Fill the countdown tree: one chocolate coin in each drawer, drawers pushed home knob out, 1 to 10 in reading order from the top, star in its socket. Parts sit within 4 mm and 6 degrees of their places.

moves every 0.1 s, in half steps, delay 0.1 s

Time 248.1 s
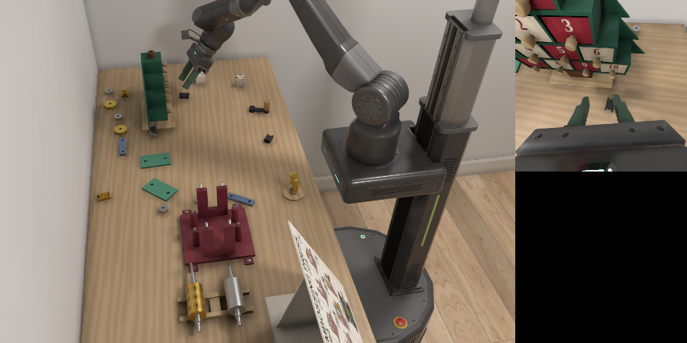C542 R444755644445581477460500592035e519640609

R580494417495448503500
R569496427498454502500
R550496448498466502500
R530496468498478502500
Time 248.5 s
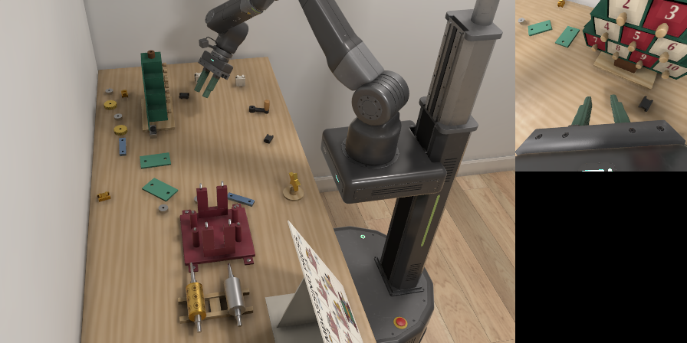C542 R460754628455579458431499573034e524634608

R514498485
hold
hold
hold
hold
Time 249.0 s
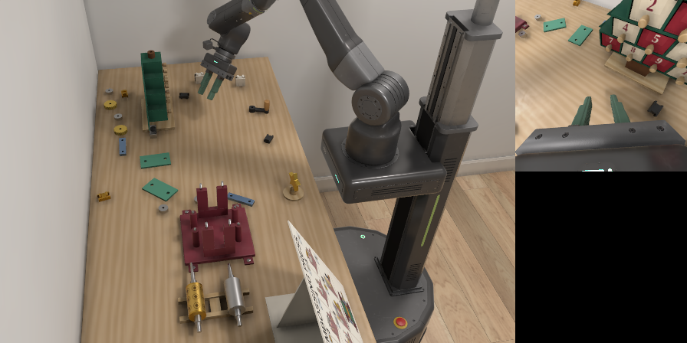C542 R462753625457578454427500568034e525633607

B500501500
B498509500
B494523499
B490537499
B487548498
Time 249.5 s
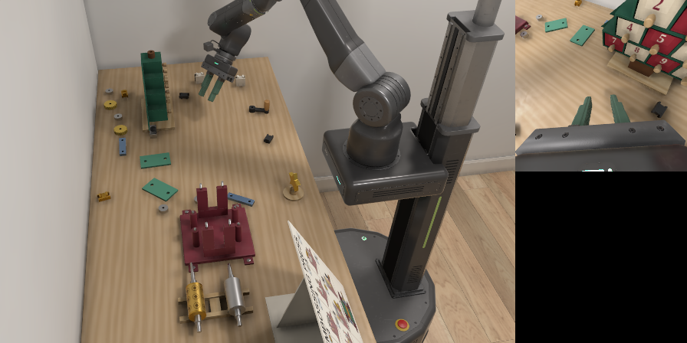C542 R464754622458578454427500568034e527633603

B486552498
B487550498
B489543499
R502502502 B492530499
